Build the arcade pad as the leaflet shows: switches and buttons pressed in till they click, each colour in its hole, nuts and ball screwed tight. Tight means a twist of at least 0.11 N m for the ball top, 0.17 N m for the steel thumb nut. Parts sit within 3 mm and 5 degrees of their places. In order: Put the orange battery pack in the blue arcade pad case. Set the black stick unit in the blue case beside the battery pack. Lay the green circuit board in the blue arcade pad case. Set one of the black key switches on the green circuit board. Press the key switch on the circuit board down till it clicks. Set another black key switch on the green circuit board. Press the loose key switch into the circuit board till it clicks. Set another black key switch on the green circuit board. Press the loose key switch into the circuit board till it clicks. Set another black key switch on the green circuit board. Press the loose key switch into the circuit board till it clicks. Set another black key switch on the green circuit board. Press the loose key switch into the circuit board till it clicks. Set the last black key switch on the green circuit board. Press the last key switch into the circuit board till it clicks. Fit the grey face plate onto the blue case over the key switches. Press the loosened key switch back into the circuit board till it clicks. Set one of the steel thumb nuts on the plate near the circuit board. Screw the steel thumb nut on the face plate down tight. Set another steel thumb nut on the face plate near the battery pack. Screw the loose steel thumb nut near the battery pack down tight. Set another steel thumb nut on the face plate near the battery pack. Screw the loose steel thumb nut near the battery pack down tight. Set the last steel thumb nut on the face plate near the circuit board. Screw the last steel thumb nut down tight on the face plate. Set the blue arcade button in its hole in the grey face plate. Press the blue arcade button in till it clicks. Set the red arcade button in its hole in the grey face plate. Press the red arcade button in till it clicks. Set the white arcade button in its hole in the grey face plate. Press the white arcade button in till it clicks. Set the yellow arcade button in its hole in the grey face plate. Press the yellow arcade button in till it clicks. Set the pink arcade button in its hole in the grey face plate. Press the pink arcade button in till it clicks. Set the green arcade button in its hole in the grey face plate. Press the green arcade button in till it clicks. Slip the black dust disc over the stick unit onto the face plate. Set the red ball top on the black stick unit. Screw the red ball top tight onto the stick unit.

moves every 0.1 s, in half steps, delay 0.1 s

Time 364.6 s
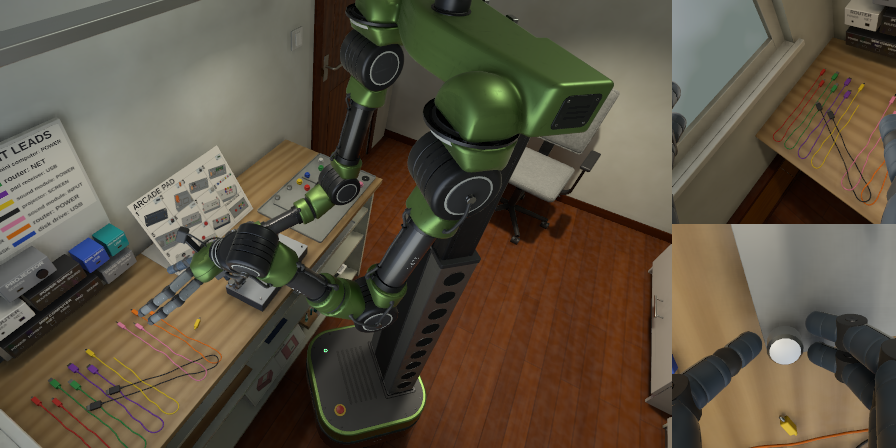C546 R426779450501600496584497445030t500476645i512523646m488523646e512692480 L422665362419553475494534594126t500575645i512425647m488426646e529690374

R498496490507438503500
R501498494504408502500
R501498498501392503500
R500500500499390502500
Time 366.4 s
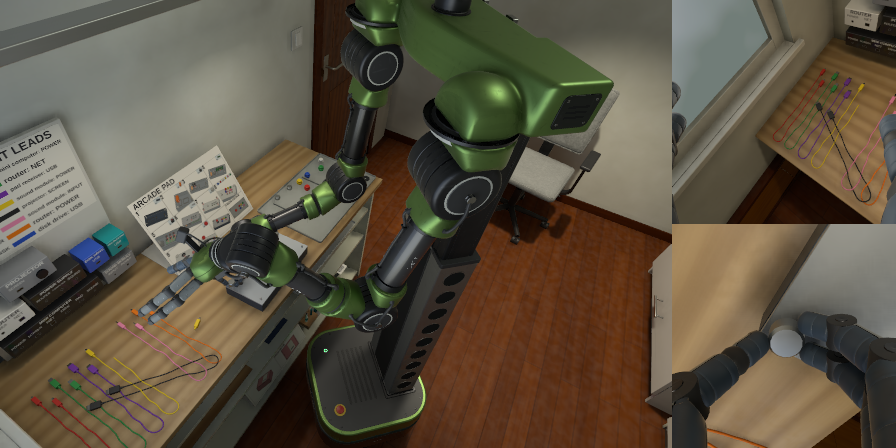C546 R425779449500600500599500515018t500482646i512517647m488517647e517693483 L422665362419553475494534594126t500575645i512425647m488426646e529690374

R502500501500602500500t500510496
R502500501500626500500t500512495i500491497m500494498
R502500501502642501500t500514494i500490496m500494498
R502498501502650501500t500515494i500489496m500492498
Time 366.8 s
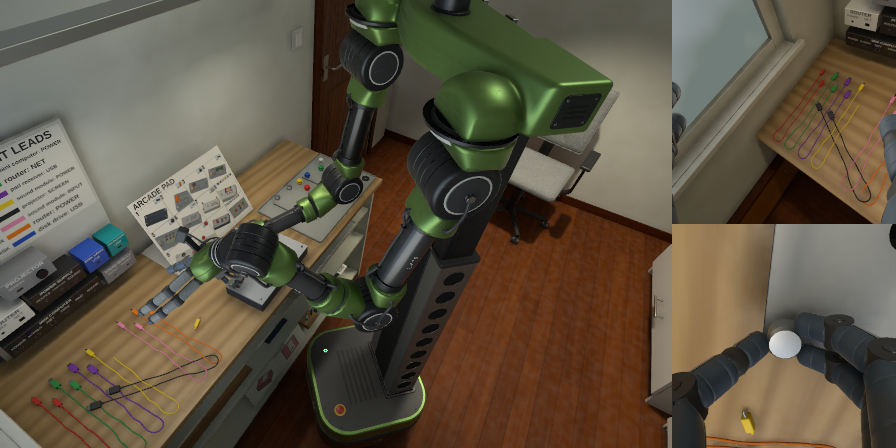C546 R425779449501600499595499468016t500482645i512515646m488515645e513692481 L422665362419553475494534594126t500575645i512425647m488426646e529690374

R504498500504652502500
R504498500502652501500
R503498499503652499500
R503498499501654498500
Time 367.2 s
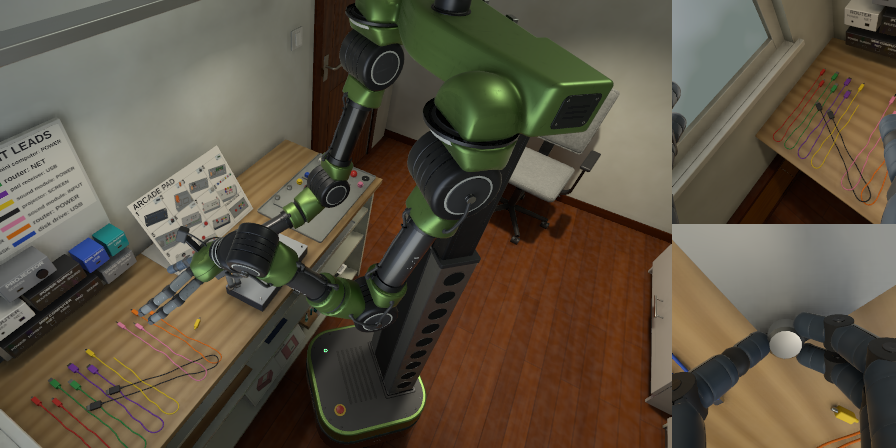C546 R425779449499600499541499409015t500483644i512515646m488515645e502689473 L422665362419553475493534594126t500575645i512425647m488426646e529690374

R503498499502654496500
R503498499502654496500
R503498499500652496500
R503498499499652497500
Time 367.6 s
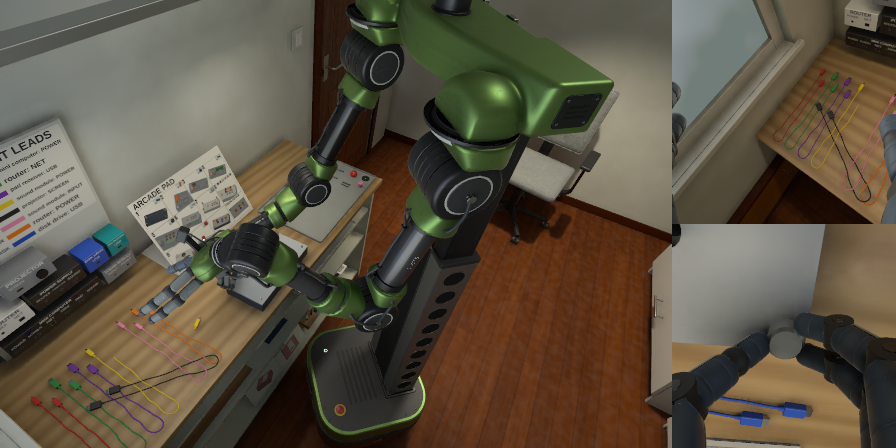C546 R426780449499600499461499408015t500483644i512515646m488515645e488683468 L422665362419553475493534594126t500575645i512425647m488426646e529690374

R504498497499654497500
R502498496499654497500
R501498498498654499500
R501498498496654498500
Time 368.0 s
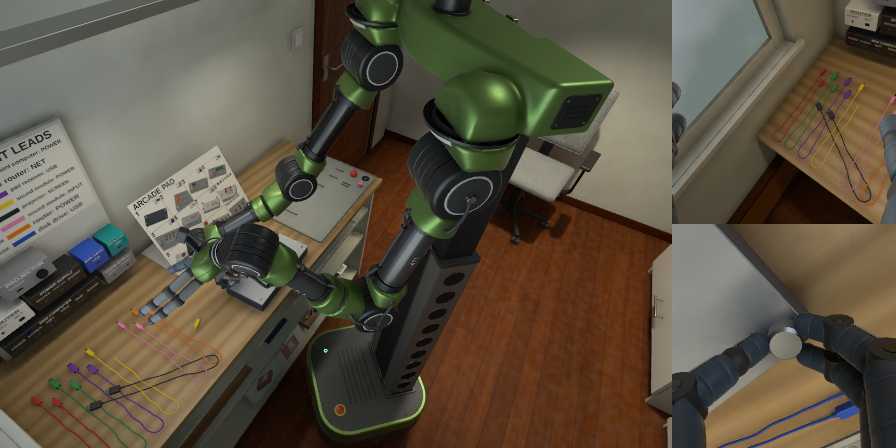C546 R426780449499600501406499467015t500483644i512515646m488515646e480680469 L422665362419553475493534594126t500575645i512425647m488426646e529690374

R501498498496654498500
R501498498496654500500
R499498497496654500500
R499498497497654501500
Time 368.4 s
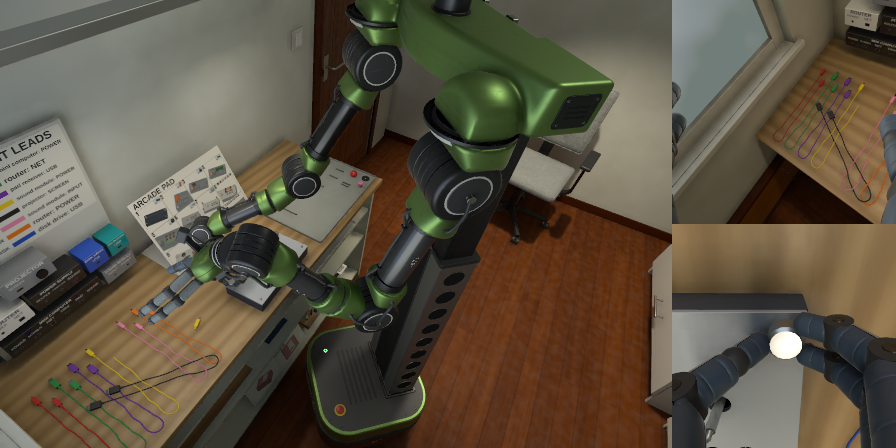C546 R426780449500600501412499547015t500483644i512515646m488515646e485683476 L422665362419553475493534594126t500575645i512425647m488426646e529690374

R500498500497654501500
R500498500497654501500
R500498500496654503500
R500498500496654503500
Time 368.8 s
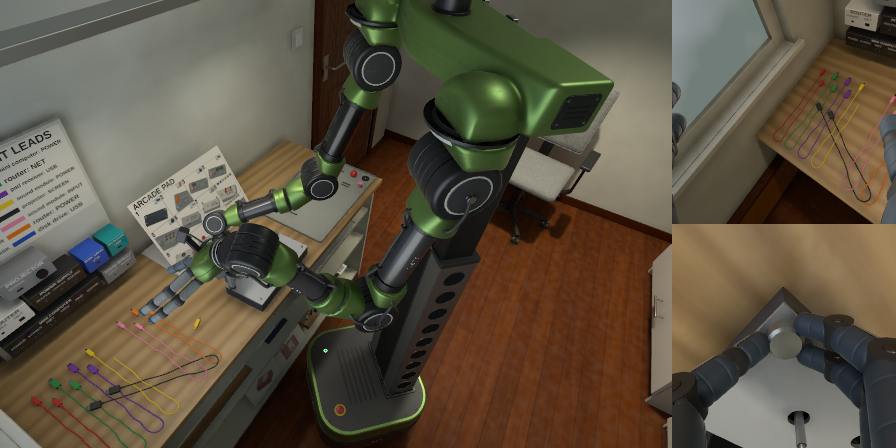C546 R426780449501600502475498597015t500483644i512515646m488515646e499689481 L422665362419553475493534594126t500575645i512425647m488426646e529690374

R500498500496648505500
R500498500496612505500
hold
hold
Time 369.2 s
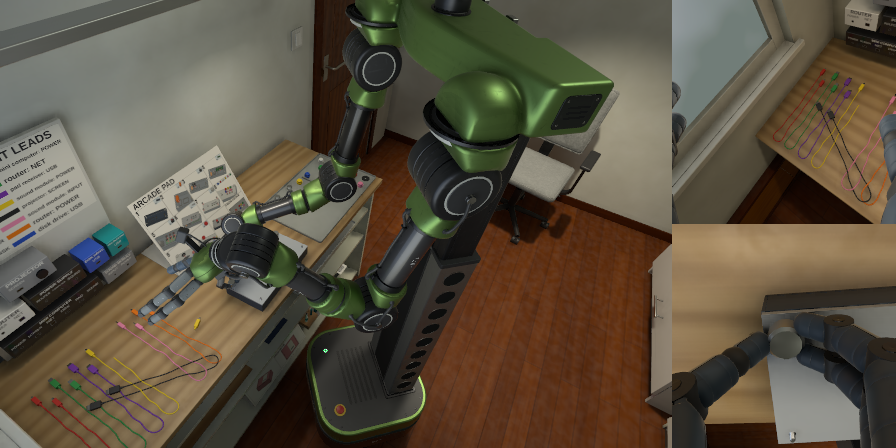C546 R425780449501600501550499586015t500483644i512515646m488515646e512692483 L422665362419553475493534594126t500575645i512425647m488426646e529690374

hold
R502498501499504502500t500510497i500492497m500496499
Rt500509497
hold
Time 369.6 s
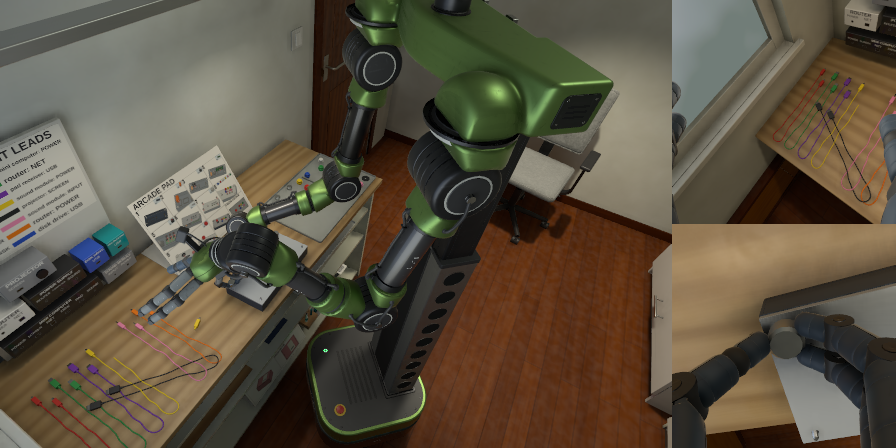C546 R425780449500600500561500580015t500483644i512515646m488515646e514692484 L422665362419553475494534594126t500575645i512425647m488426646e529690374

R502498501500498500500t500508498i500494498m500496499
R502496501500488500500t500503499i500498499m500499499
R502496501500470500500t500499500i500501500m500501500
R502496501502432501500t500498500i500502500m500502500
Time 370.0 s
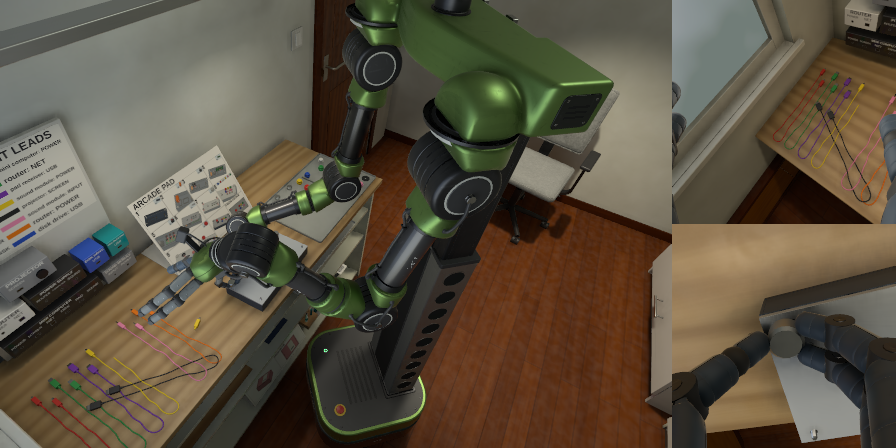C546 R425779449500600500558500581017t500482645i512516646m488516646e514692484 L422665362419553475494534594126t500575645i512425647m488426646e529690374

R502496501502394501500t500497500i500503500m500503500
R503496499500364500500t500497500i500503500m500504500
R501496498498348499500
R501496498498342499500
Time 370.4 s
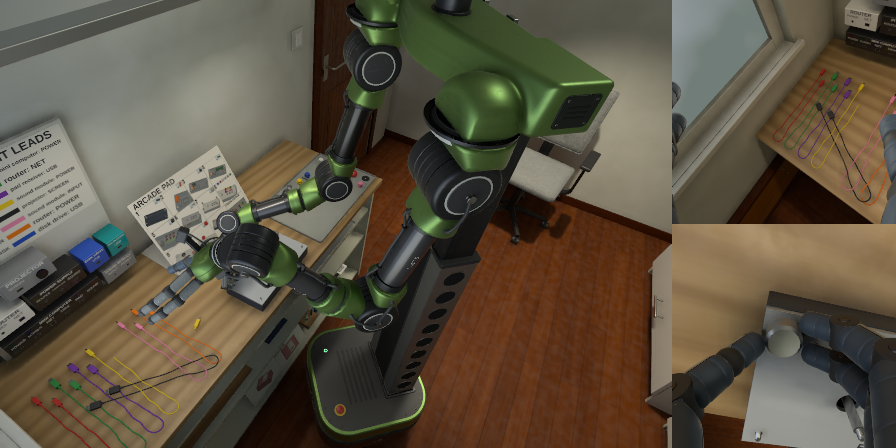C546 R426779449500600501507499600024t500478645i512519646m488519646e508691483 L422665362419553475493534594126t500575645i512425647m488426646e529690374

R501496498498340499500i500503500m500502500
R503496499499340497500t500499500
R504496500500340496500
R504496500502340496500
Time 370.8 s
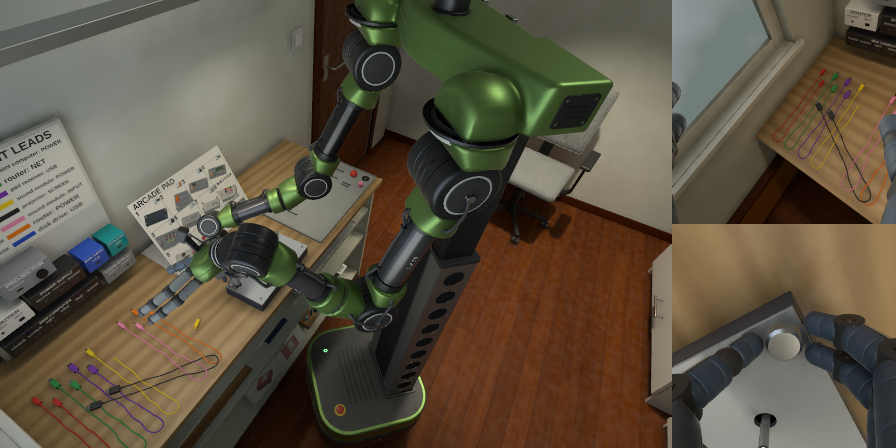C546 R425779449498600500428498570027t500477645i512522647m488522646e492687479 L422665362419553475493534594126t500575645i512425647m488426646e529690374

R504496500502340496500
R504496502502340496500
R504496502504340497500
R504496502503340499500
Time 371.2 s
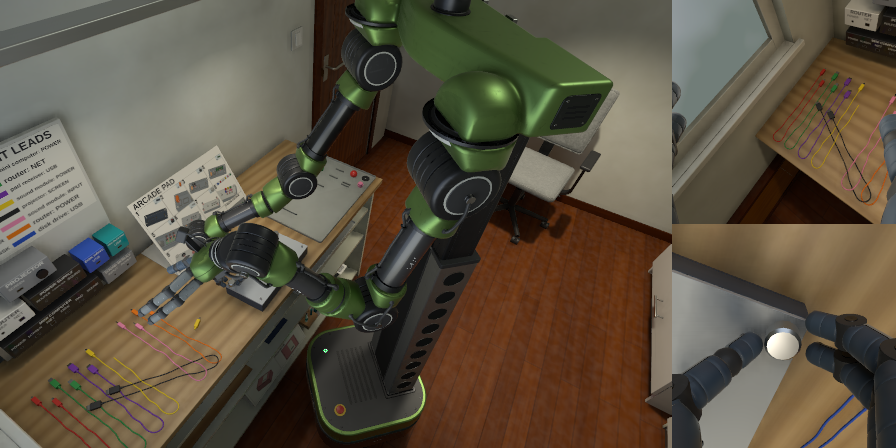C546 R425779449499600499400499491028t500477645i512522647m488522646e481681472 L422665362419553475493534594126t500575645i512425647m488426646e529690374

R504496502503340499500
R504498502503340499500
R502498501504340502500 L504498502
R501498503504340502500
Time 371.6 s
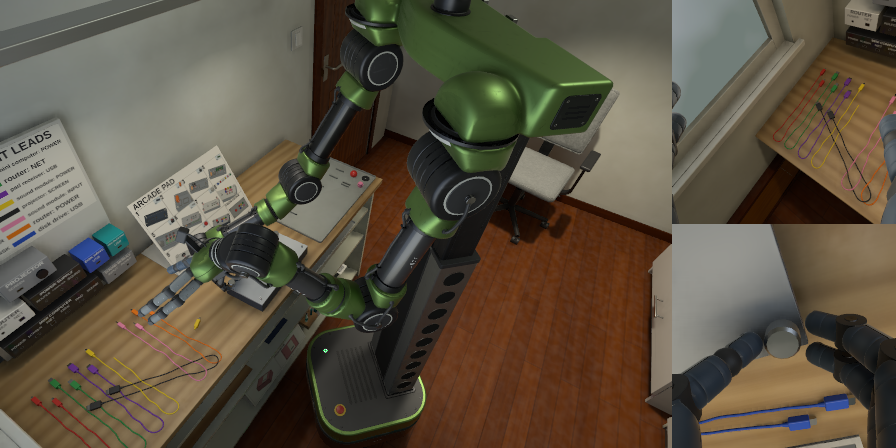C546 R426779449500600498443499418028t500477645i512522647m488522646e483681468 L422665362419553475493534594126t500575645i512425647m488426646e529690374

R501498503504340502500
R501496503504340502500
R501498503501340503500
R501498503501340503500
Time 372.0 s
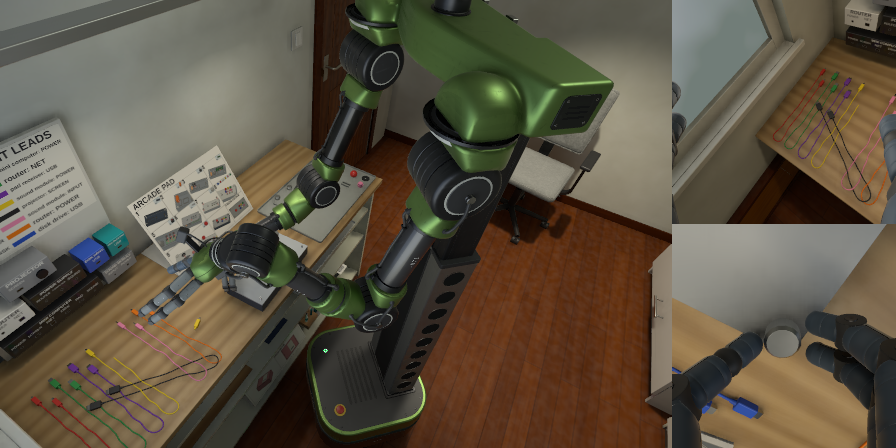C546 R425779449501600499525499403028t500477645i512522647m488522646e496687470 L422665362419553475494534594126t500575645i512425647m488426646e529690374

R502498501500340504500
R500496500500348504500
R500496500498356504500
R500498500498370504500
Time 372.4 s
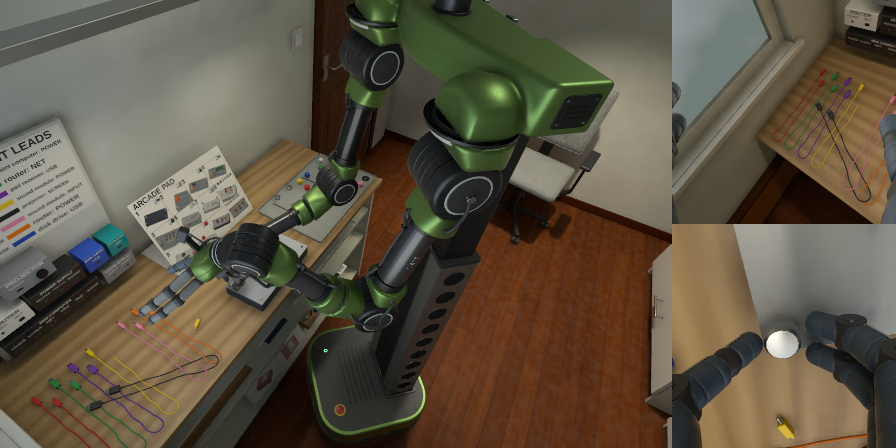C546 R426779449502600500589498455028t500477645i512522647m488522646e510691478 L422665362419553475494534594126t500575645i512425647m488426646e529690374

R500498500497382505500
R497498501497406505500
R496498500497440505500
hold
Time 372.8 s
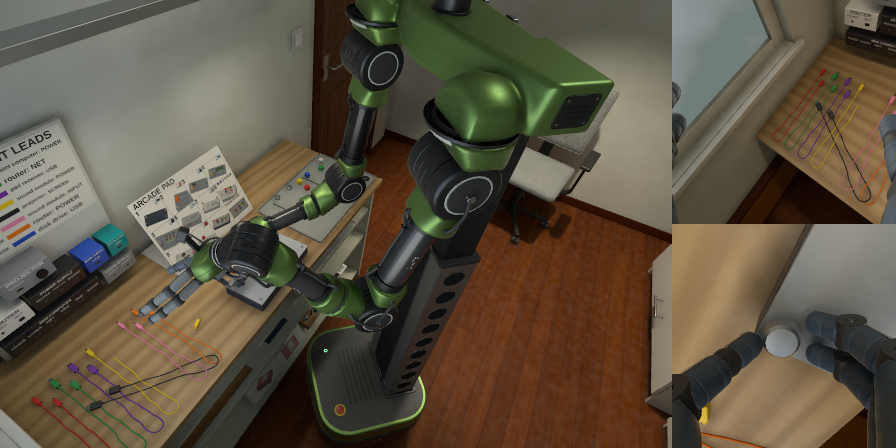C546 R426779449501600500599498515028t500477645i512522647m488522646e517692483 L422665362419553475494534594126t500575645i512425647m488426646e529690374

hold
hold
hold
R502498501
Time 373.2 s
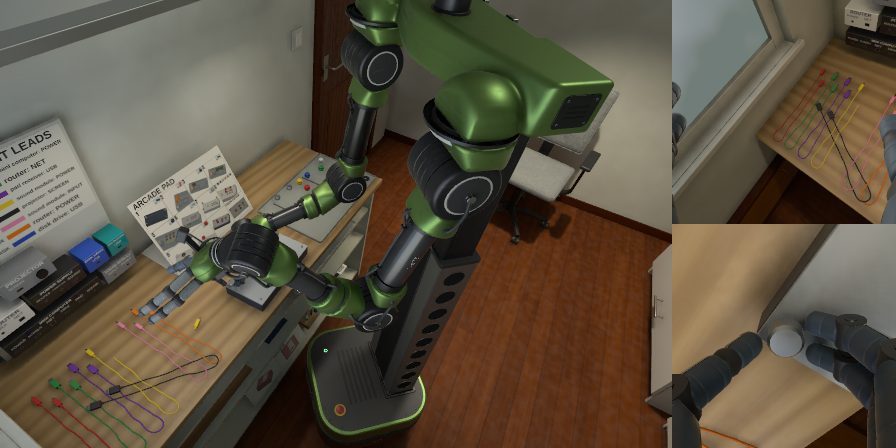C546 R425779449500600500597500523028t500477645i512522647m488522646e517693483 L422665362419553475494534594126t500575645i512425647m488426646e529690374

Rt500504500i500495500m500496500
R502498501500504500500
R502498501500508500500t500504500i500495500
R502498501499512502500t500504500i500496500m500496500
R502498501500522500500t500502499i500498499m500499500
R502498501500536500500t500508497i500494497m500495498
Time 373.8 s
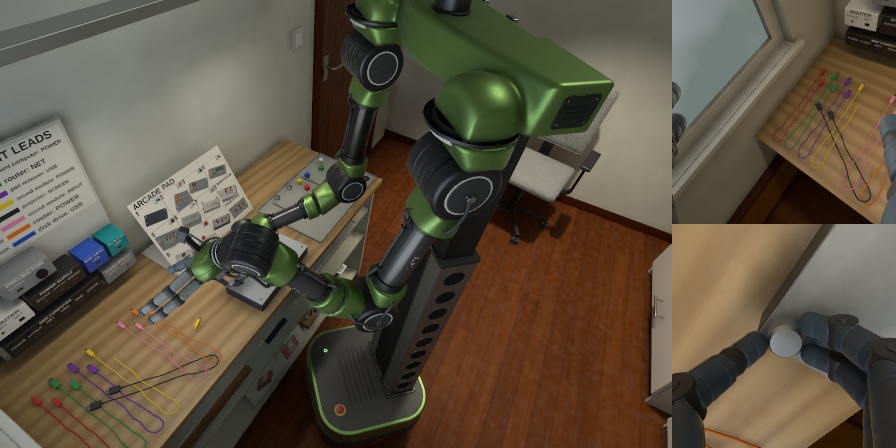C546 R425779449500600500598500520020t500481645i512518647m488518646e517693483 L422665362419553475494534594126t500575645i512425647m488426646e529690374

R502500501500560500500t500512495i500490496m500492497
R502500501500588500500t500513495m500492497
R502498501500612500500t500514495i500490497m500492498
R502498501502632501500
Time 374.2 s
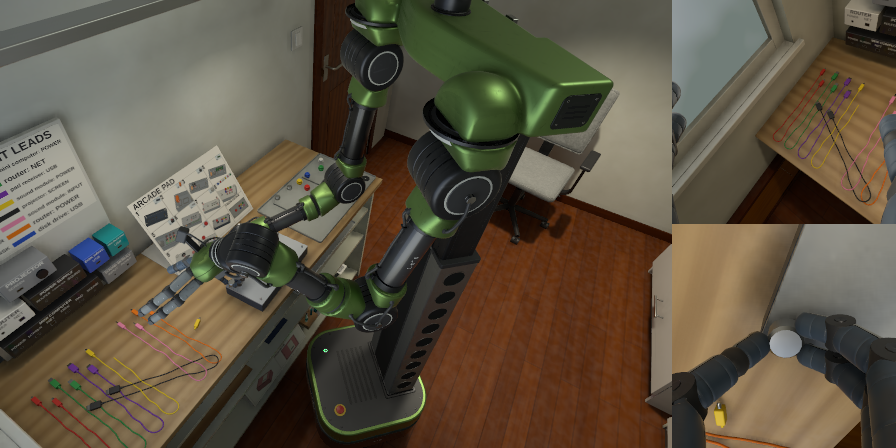C546 R425779449501600499600499493016t500482644i512515645m488515645e516692482 L422665362419553475494534594126t500575645i512425647m488426646e529690374

R502498501502644501500i500491497
R502498501504650502500m500493497
R502498501502654501500
R503498499503654499500
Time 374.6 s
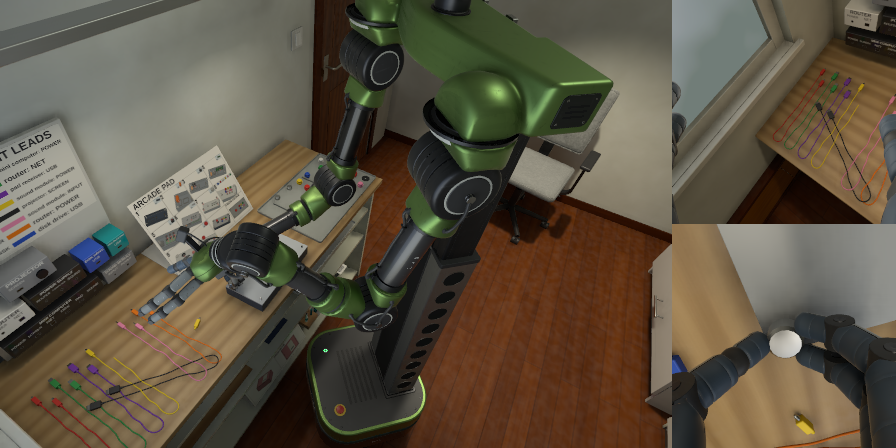C546 R425779449500600499569499428015t500483644i512515646m488515645e507691476 L422665362419553475493534594126t500575645i512425647m488426646e529690374

R503498499503654499500
R503498499501652498500
R503498499501652498500
R503498499501652498500
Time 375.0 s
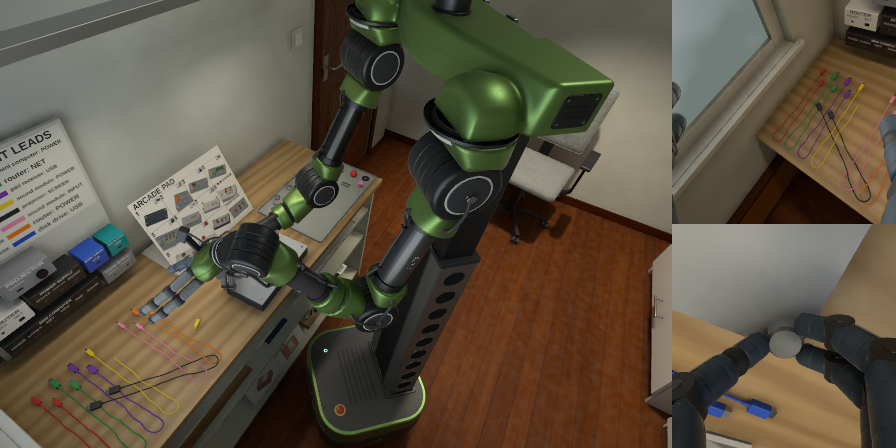C546 R426780449499600499493499400015t500482644i512515646m488515645e493686469 L422665362419553475493534594126t500575645i512425647m488426646e529690374

R503498499500654496500
R503498499500654496500
R501498498497654496500
R501498498499654497500
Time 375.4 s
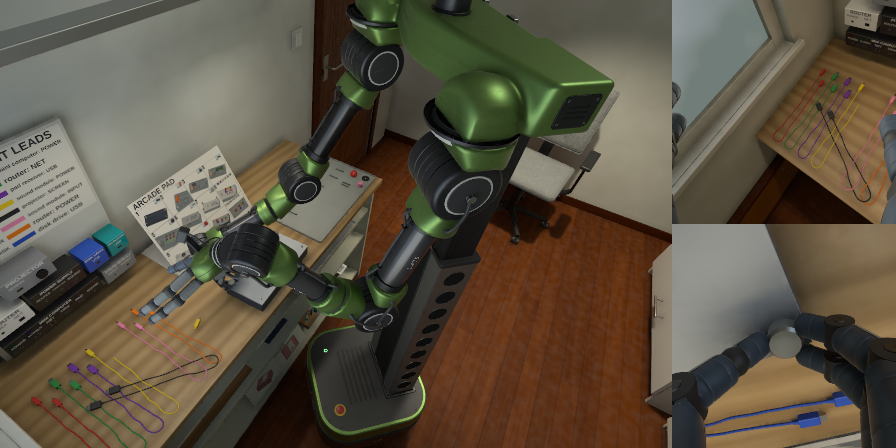C546 R426780449499600500422499438015t500482644i512515646m488515645e482680468 L422665362419553475493534594126t500575645i512425647m488426646e529690374

R501498498498654499500
R501498498498654499500
R501498498496654500500
R501498498496654500500
